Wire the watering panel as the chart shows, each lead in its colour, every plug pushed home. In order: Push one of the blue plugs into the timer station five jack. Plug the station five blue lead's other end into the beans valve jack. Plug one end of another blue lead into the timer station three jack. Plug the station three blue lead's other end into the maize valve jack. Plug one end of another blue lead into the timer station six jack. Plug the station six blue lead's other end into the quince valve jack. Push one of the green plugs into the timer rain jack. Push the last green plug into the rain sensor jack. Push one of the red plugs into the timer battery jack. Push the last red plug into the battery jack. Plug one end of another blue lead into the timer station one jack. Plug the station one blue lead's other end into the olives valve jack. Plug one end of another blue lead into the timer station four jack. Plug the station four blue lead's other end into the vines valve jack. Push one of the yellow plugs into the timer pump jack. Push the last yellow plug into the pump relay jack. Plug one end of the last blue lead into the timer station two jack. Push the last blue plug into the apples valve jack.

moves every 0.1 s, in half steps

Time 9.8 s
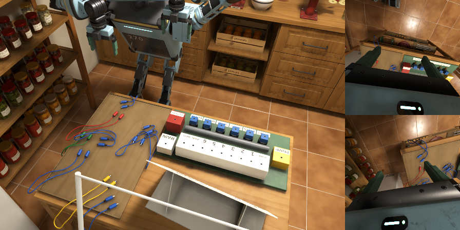C547 R420692530500600500594500466110e367654583 L506676538500600500594500467110e572637574

hold
R500494500e497508494 L500494500
R500478502e496518483 L500480502e505492491
R500462502498500500500e499514480 L502464502e506482487
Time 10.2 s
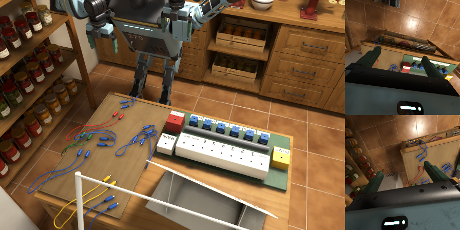C547 R420689531500600500594500466110e366656581 L506673538500600500594500467110e573636573

R500450500e505502480 L502452500498500500500e503472490
R502448500e508492485 L500450502e501464496
R502456500e509486489 L500454502e500462498
R500460500e507480493 L500460500e502462500
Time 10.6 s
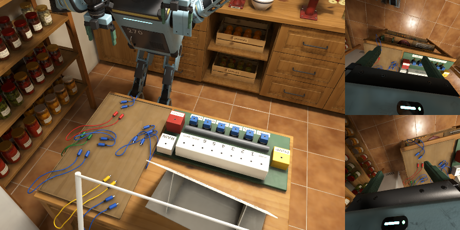C547 R421678531500600499594500466110e367654578 L506662538500600498594499467110e573628572

R498462500e507480495 L500462498e502462500
R498466500e507484495 L500464498e500462498
R500482498e505490495 L498478498502500500500e502464496
R501498496502500500500e503502494 L499496496e503480494
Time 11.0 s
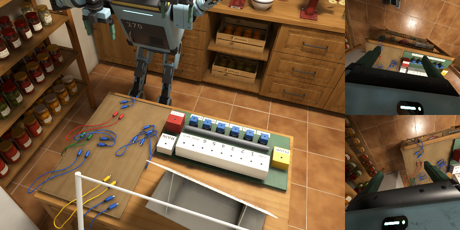C547 R420672531500600499594500466110e369651577 L506656538500600499594500467110e573620571

Re503508494 Le501496496
hold
hold
R500496502
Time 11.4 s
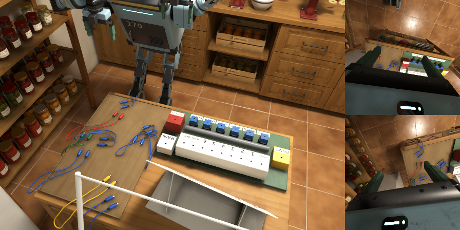C547 R420673530500600500594500466110e369652576 L506657538500600500594500467110e573620571

hold
B503503502
B507508506
B511513510
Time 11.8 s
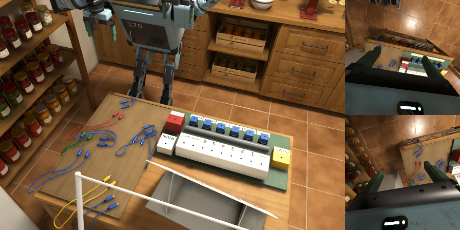C547 R423673528500600500594500467110e370652574 L508657536500600499595499468110e575620570

B515518514
B519522517
B522526520
B525530523
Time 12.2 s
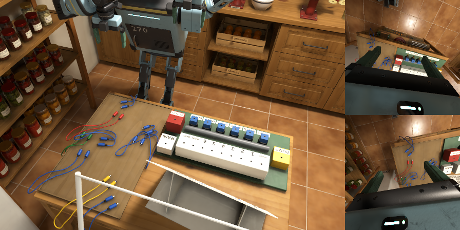C547 R436673514500600500596500472110e380652559 L520657527500600499596500473110e584620565

B527533525
B529535527
B530536528
B531538529
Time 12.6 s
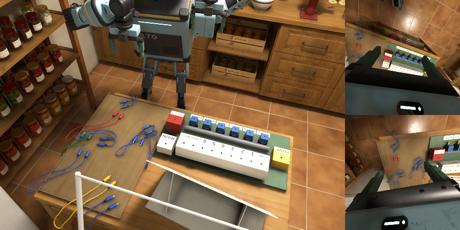C547 R457673494500600500598500480110e397652535 L540657514500600499598500481110e600620558

B531539529
B531538529
L502500500 B530537528
B529535527
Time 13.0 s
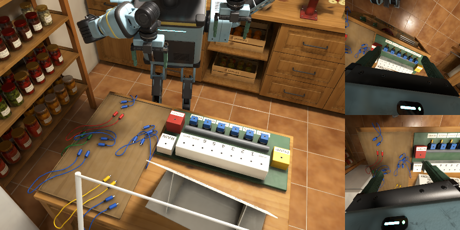C547 R481673476500600500599501489110e418652512 L562657503500600500599500489110e618620552

B528533526
B525530523
B522527520
B519523517
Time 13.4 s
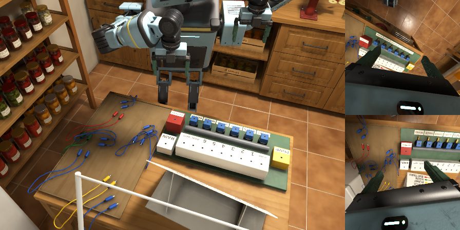C547 R501673463499600500600501495110e436652493 L580657495500600500600500496110e633620548

B516518515
B512513511
B508509507
hold
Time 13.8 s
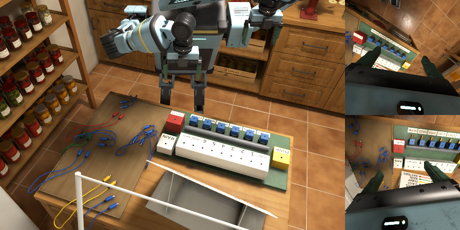C547 R509673458499600500600501498110e445652485 L588657492500600500600500499110e640620546

hold
hold
hold
hold
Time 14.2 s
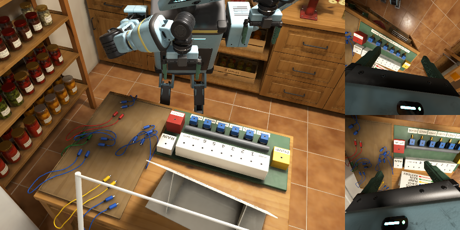C547 R509673458500600500600500498110e445652485 L587657493500600499600500499110e640620546

hold
hold
hold
hold
hold
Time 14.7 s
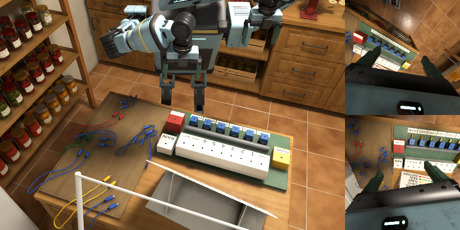C547 R509673458500600500600500498110e445652485 L587657493500600499600500499110e640620546

L504500499500496502500
L506500497498492504500
L511502495497488508500
L513502496497484510500e512508518
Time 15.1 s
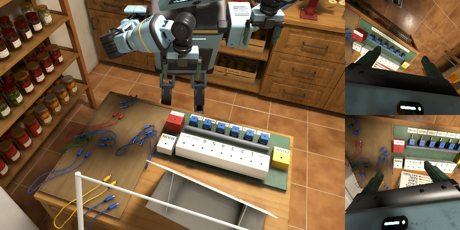C547 R509673458500600500600500498110e445652485 L588657492497600498600503504110e642621547

L517502494496478512500e513508524
L519502490496474514500e517514524
L524504489496470518500e521520525
L526504487495466520500e524524529
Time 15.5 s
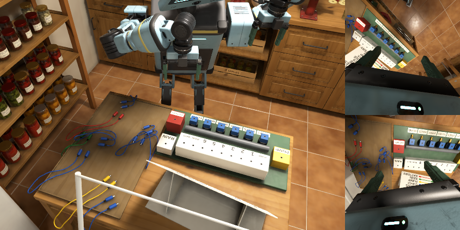C547 R509673458500600500600500498110e445652485 L592657491489599495597512520110e646624552

L530506486495464524500e528528530
L530508484497462526500e530534530
L530510484498460528500e528538530
L531512482498458532500e530544530
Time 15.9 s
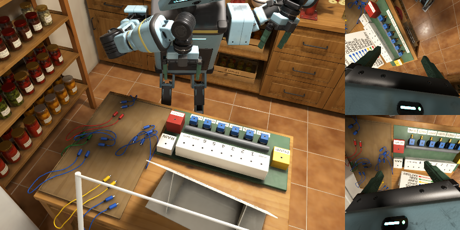C547 R509673458500600500600500498110e445652485 L598659488474596487584529545110e652631558

L529512478499458536500e531548528
L527514475503458539500e529550524
L526520473505456539500e528556520
L520520472507458541500e528560516
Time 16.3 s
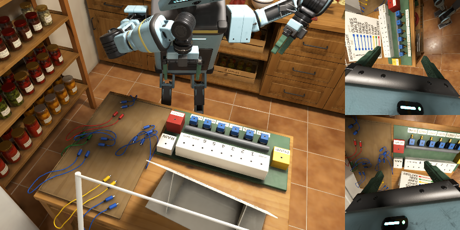C547 R509673458500600500600500498110e445652485 L605663482453584474550550571110e658642564

L514522470508460545500e527566509
L509522465512462546500
L503526462516464546500
L495526461516468546500e518568488
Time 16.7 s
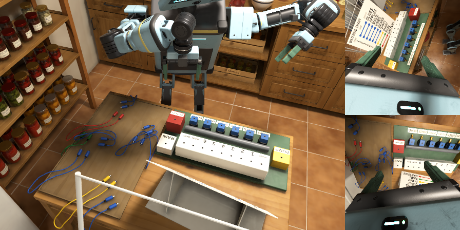C547 R509673458500600500600500498110e445652485 L607668475435567464509553584110e663656564

L487526460518472547500e514568482
L477524457522474547500e510562471
L469522456524478545500e508560469
L461522457525482543500e505550464
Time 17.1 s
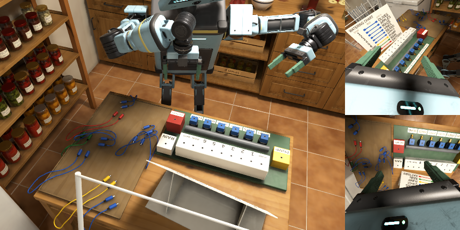C547 R509673458500600500600500498110e445652485 L604672467423550459478539589110e666670559

L453522458527484542500e499546460
L447518459527486538500e498542453
L443516460528490536500e494536451
L438512464528492534500e490528448
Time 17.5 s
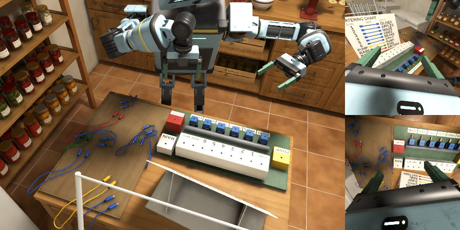C547 R509673458500600500600500498110e445651485 L591677457414532459459507591110e665680549

L434514467528494530500e488522448
L433512473527496526500e488516452
L435508476525498521500e486510452
L434510479526498519500e484506452
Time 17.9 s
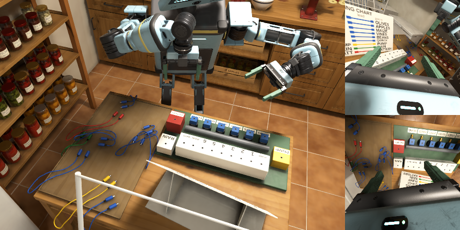C547 R509673458500600500600500498110e445652485 L577680450410522462457480588110e662684537

L438508482524498517500e483502456
L441510486523500513500e483498458
L445508489521500511500e485494462
L451508492519500508500e486494468
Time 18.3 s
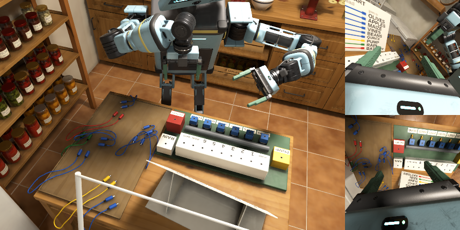C547 R509673458499600500600501498110e445652485 L564682447408519465460460583110e659683528

L456506494515500508500e486494470
L462506495513500506500e487492474
L468508498512500504500e489494478
L476502497510498503500e492492485
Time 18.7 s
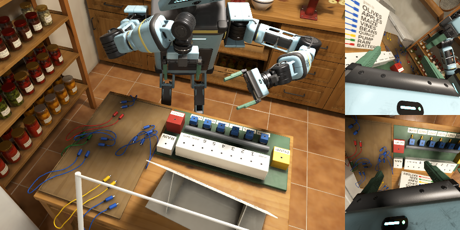C547 R509673458500600500600500498110e445652485 L555683446407518467462450578110e656682522

L482504498508500501500e494494487
L486502498504500501500
L494502499502500500500
hold
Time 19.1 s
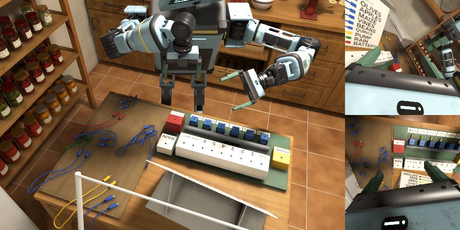C547 R509673458500600500600500498110e445652485 L552684446407518467463447576110e655681520

hold
R487510494502502500460e481496506
R469522488502506498460e463492509
R444536481504510499460e439492516
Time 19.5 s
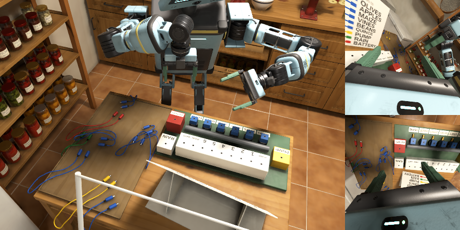C547 R506675457500600501600500496089e442651486 L553684446407518467463447576110e655681520

R425548474506514499460e428488523
R415558469508516497460e424494527
R413560469506516497470e431510521
R417566469506516497500 L500500500
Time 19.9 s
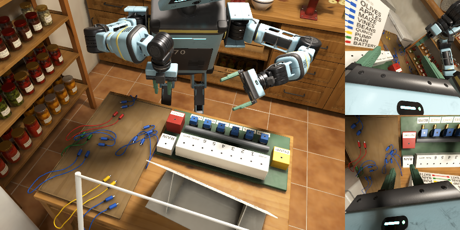C547 R491685451502600505599499486039e426651491 L552684446407519467463447576110e655681520

R423572472506514499500
R429584475506512499500
R437590476506512499500
R438594478506512499500
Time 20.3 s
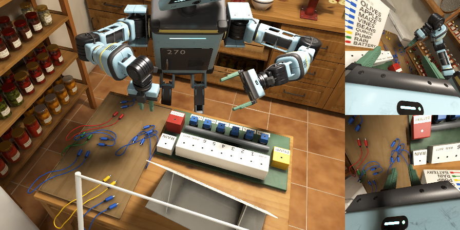C547 R473705445504599511597499475030e416661492 L552684446407519467463447576110e655681520

R440592478504510499500
R440594478504510501500e477540507
R442592479506510501500
R446584479504510499500 L500500500
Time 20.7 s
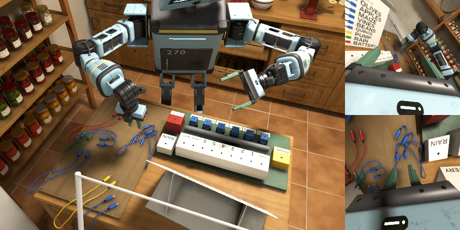C547 R460725440505599515595500468030e411671494 L552684446407519467463447576110e655681520

R454572482502510498500
R469548488502506500500
R485524494
hold
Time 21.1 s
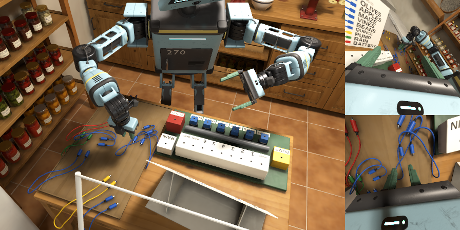C547 R453736438507598516593500464030e410676494 L552684446407519467463447576110e655681520

R500502500
hold
hold
hold
Le498522500
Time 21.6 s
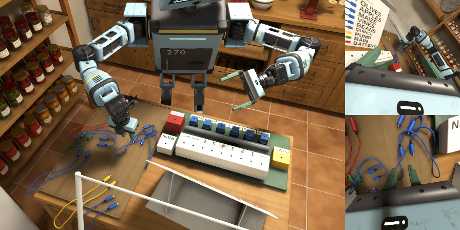C547 R453736438506599516593500464030e410677494 L552683446407519467463447576110e655681520

Le496534498
Le496534498
Le494536497
Le492538497
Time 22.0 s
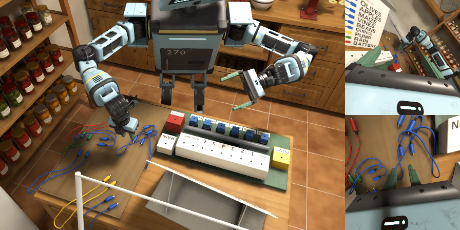C547 R453736438506599516593500464030e410677494 L552683446407519468463447576110e654688520

L502502500e490538497
Le488540496
Le486542496
Le483546494
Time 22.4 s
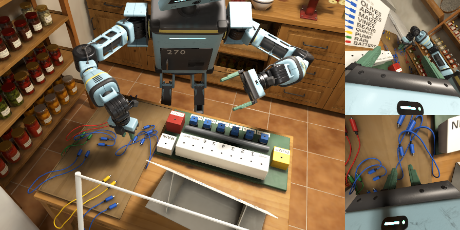C547 R453736438506599516593500464030e410676495 L552684446407518468463447576110e651697519

Le481548493
Le479548493
Le475550493
L500502500e469552492
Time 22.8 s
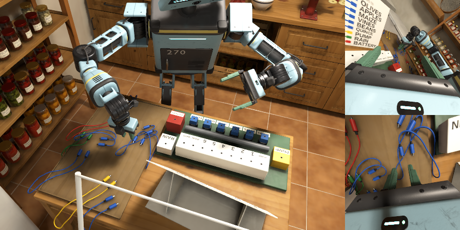C547 R453736438506599516593500464030e410677494 L552683446407518468463447576110e647707517

Le463554491
Le463550489
L500500500502498500500
L500500500
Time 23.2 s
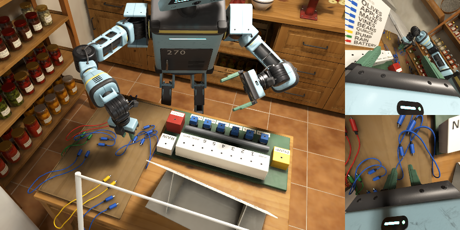C547 R453736438506598516593500464030e410677494 L552684446407518467462446575110e640717516

L500498500500500500500
hold
hold
R503514508500500500491
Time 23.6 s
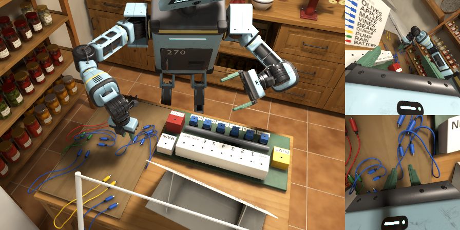C547 R453736438506599516593500464030e410677494 L552684446407519467463446576110e640716516

R508530515500498500500
R513552524500494500500
R517566528500492500500
R513564524
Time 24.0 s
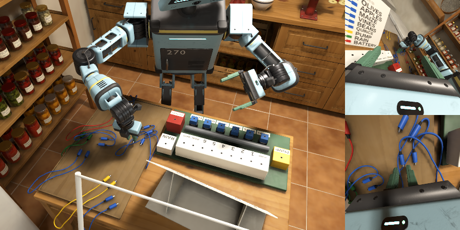C547 R456747442506598516594500467021e408681495 L552684446407518467463446576110e640716516

R507550511500498500500
R503536504500498500500e502510500
R502524502e502504500
Le494506499
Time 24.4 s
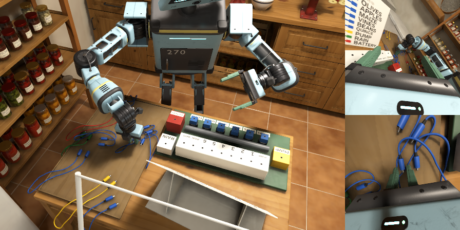C547 R456754444505599516595500468021e409684495 L552683446407518467463446576110e640716516

R500512500500500498479
hold
R504512501500500498500
hold
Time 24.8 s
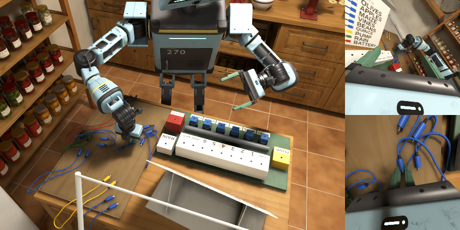C547 R456754444505599516595500468013e408684496 L552683446407518467463446576110e640717516

hold
hold
hold
hold
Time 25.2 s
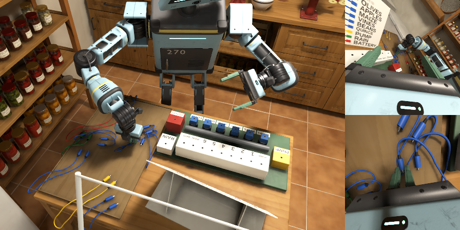C547 R456754444505599516595501468013e408684496 L552683446407518467463446576110e640717516

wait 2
R504498501
R504482501
R504460501
R500444500
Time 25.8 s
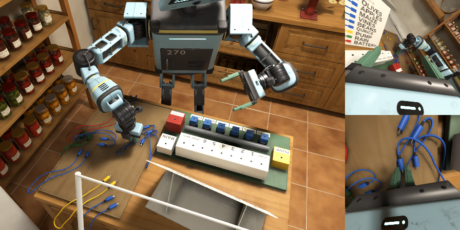C547 R457750444506599516595500468013e408682496 L552684446407518467463446576110e640717516

R498456500
R500476500
hold
hold
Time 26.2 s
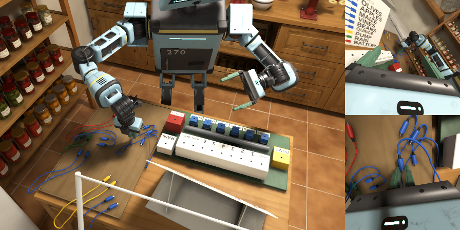C547 R456743444506599516595500468013e407680496 L552683446407518467463446576110e640717516

R500500500
hold
R500500500502508502500 L498502500500500500460
R500500500503544508500 L483504504500500500460
R500500500504584513500 L465508508500500500460
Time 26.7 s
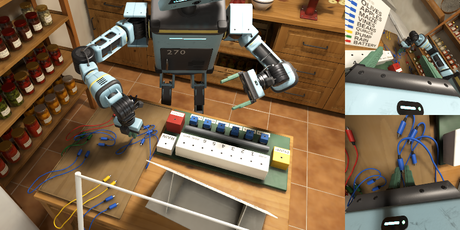C547 R457743444505598517589503455013e408679496 L551684446407519467463446576093e639717515

R498500500506604517500e500490500 L436514512500500500460
R498500500508608517500 L413520517500500500460
R500500498506608517500 L401524520500500500470
R500500500506600515500 L396524521
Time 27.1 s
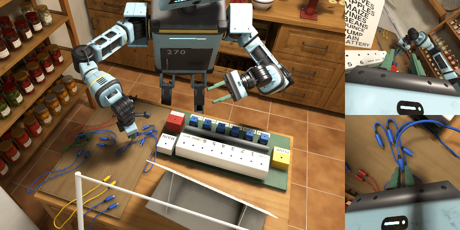C547 R456743444506598516530514406013e408678496 L534688449407518468463446576036e633720510

R502488502503566504500 L394522523
R505472507497528494500e480484516 L394524523
R509446511492512483500 L394524523500498500500
R512426514489512474500 L396524521
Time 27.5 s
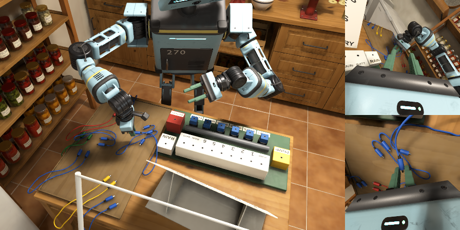C547 R458737445513598513500513401013e403675499 L511693454407518467463446576034e618725503

R514416514488514468500 L396524521
R516418516488516468500 L400524522
R516424516488516466500 L419520518
R516430516488514466500 L442514513
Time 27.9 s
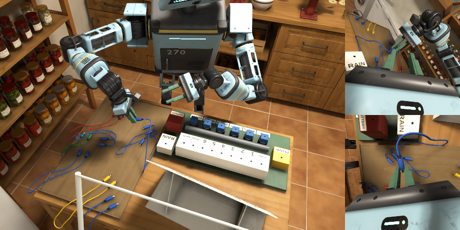C547 R461720448537593500490504401013e393673509 L490697459407518467463446576034e600731500

R514438516488514466500e464494548 L471508506
R514442514488514466500e466498548 L490504503
R514448514490514466500
R514456516490512466500
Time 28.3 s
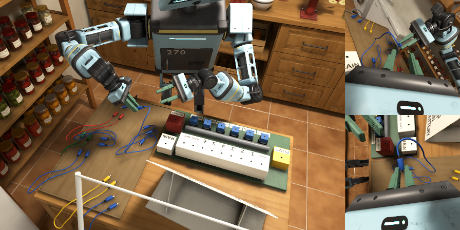C547 R464707452558580488480500402013e386673519 L486698460407518467463446576034e597732500

R512464516490512466500
R512472516490512465500
R514476514492512467500
R517482512492512469500
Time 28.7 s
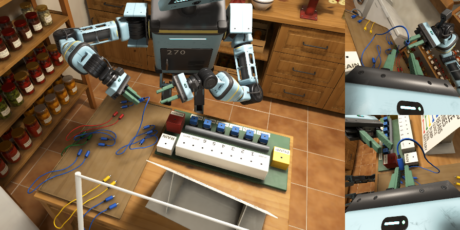C547 R467700455574563476471499404013e381676529 L486698460407518467463446576034e597732500

R526494505493508477500
R529506498496504485500
R525510495
R515508494
